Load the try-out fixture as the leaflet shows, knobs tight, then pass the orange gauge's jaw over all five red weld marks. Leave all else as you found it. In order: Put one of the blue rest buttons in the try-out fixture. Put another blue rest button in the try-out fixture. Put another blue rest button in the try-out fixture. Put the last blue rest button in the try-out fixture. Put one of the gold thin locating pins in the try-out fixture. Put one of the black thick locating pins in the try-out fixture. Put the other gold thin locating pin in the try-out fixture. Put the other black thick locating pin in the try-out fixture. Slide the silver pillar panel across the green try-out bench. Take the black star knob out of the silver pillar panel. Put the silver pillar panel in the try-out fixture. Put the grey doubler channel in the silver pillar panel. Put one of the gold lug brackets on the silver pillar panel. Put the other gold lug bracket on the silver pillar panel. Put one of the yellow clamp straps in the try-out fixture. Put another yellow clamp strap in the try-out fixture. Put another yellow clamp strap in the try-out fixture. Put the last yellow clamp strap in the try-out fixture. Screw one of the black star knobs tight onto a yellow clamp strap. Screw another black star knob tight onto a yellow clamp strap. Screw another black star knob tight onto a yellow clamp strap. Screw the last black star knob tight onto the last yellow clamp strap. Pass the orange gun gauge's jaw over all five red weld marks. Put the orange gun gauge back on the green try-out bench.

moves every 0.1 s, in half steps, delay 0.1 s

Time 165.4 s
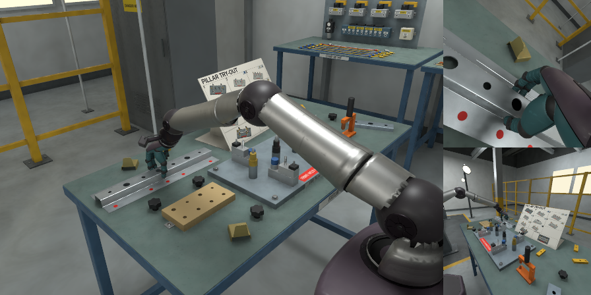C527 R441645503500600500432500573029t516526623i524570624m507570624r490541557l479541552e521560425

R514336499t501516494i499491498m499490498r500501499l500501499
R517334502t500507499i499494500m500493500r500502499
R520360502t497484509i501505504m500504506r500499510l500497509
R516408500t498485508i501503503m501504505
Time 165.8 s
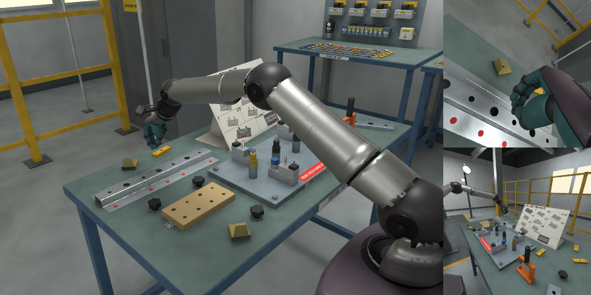C527 R443619504500600500432500573000t517549617i522558623m506555621r490542556l478542551e525550422

Rt498491506i501500502m500501503
Rt500502501i501496500m500496500
R503496499t500505500i500495500m500495500
Rt500505500i500495500m500495500
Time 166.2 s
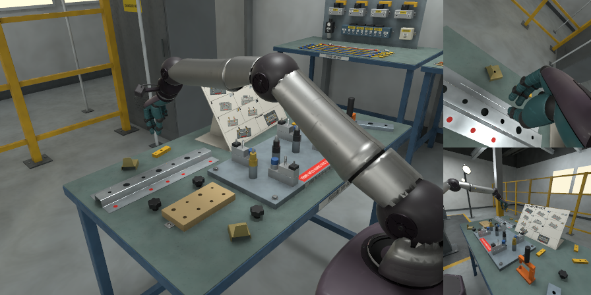C527 R444611504500600500432500573004t515539624i524558625m506557625r490540566l478539560e526549422

Rt500504500i500495500m500495500
R503506499t500489500i500507500m500509500
R499530497t500478500i500517500m500522500
R496562498t500469500i501530500m500528500
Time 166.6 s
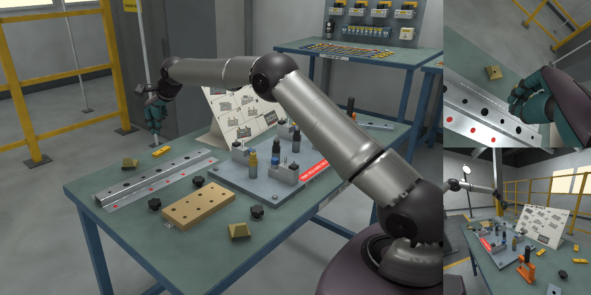C527 R444611504500600500432500573007t515536625i524559626m506558625r490540566l478539560e526549422

R493600496t500475500i500523500
R490622497i500514500m500513500
R490620497
R492600498
